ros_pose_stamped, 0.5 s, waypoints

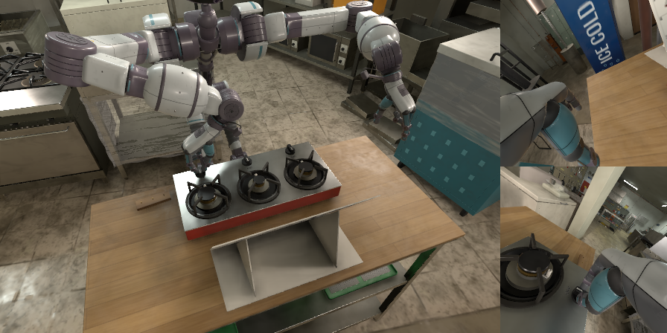R 586 -176 102, 2 -7 -100, -3 -100 7, 0, tips 22 45 152, 24 74 155, 9 55 79. L 689 525 159, 0 0 -100, -97 -25 0, 68, tips 22 2 153, 21 -118 154, 9 -54 93. Base. Camera 1336 -237 817, -68 22 -70, 33 94 -2
right_pose: {position: {x: 0.5864, y: -0.1765, z: 0.1019}, orientation: {x: 0.999, y: -0.016, z: 0.012, w: 0.033}}
right_gripper: {position: 0.0000}
right_thumb: {thumb_x: 0.0223, thumb_y: 0.0454, thumb_z: 0.1524}
right_index: {index_x: 0.0238, index_y: 0.0739, index_z: 0.1551}
right_middle: {middle_x: 0.0086, middle_y: 0.0555, middle_z: 0.0788}
left_pose: {position: {x: 0.6887, y: 0.5250, z: 0.1585}, orientation: {x: 0.789, y: -0.614, z: 0.000, w: 0.001}}
left_gripper: {position: 0.0681}
left_thumb: {thumb_x: 0.0216, thumb_y: 0.0025, thumb_z: 0.1532}
left_index: {index_x: 0.0213, index_y: -0.1179, index_z: 0.1544}
left_middle: {middle_x: 0.0087, middle_y: -0.0541, middle_z: 0.0926}
base: {forward: 0.0000, left: 0.0000, turn_left: 0.000}

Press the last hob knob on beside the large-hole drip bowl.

right_pose: {position: {x: 0.5864, y: -0.1765, z: 0.1059}, orientation: {x: 0.999, y: -0.018, z: 0.012, w: 0.027}}
right_thumb: {thumb_x: 0.0223, thumb_y: 0.0444, thumb_z: 0.1526}
right_index: {index_x: 0.0238, index_y: 0.0751, index_z: 0.1552}
right_middle: {middle_x: 0.0086, middle_y: 0.0555, middle_z: 0.0787}
left_pose: {position: {x: 0.6875, y: 0.5249, z: 0.1595}, orientation: {x: 0.792, y: -0.611, z: 0.000, w: 0.001}}
left_gripper: {position: 0.0680}
left_thumb: {thumb_x: 0.0217, thumb_y: 0.0024, thumb_z: 0.1532}
left_index: {index_x: 0.0213, index_y: -0.1181, index_z: 0.1544}
left_middle: {middle_x: 0.0087, middle_y: -0.0541, middle_z: 0.0928}
base: {forward: 0.0001, left: 0.0004, turn_left: 0.000}
